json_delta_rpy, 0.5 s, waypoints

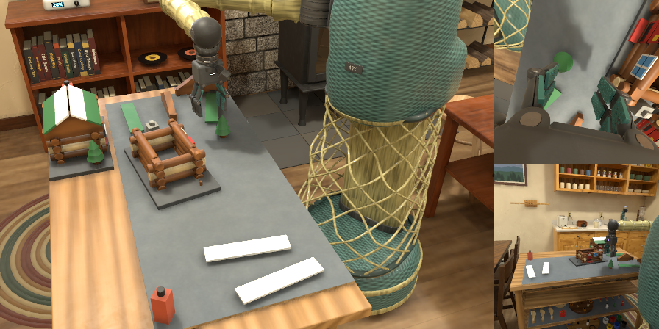R 546 -285 122, 1 -1 -100, 94 -35 1, 69. Base. Camera 1498 678 851, -62 -53 -57, -65 76 -1

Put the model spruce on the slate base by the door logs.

{"arm": {"position": {"x": -31.7, "y": 20.4, "z": -38.5}, "rotation": {"roll": 0.0, "pitch": 0.6, "yaw": 0.7}}, "base": {"forward": 0.4, "left": 0.0, "turn_left": 0.0}}
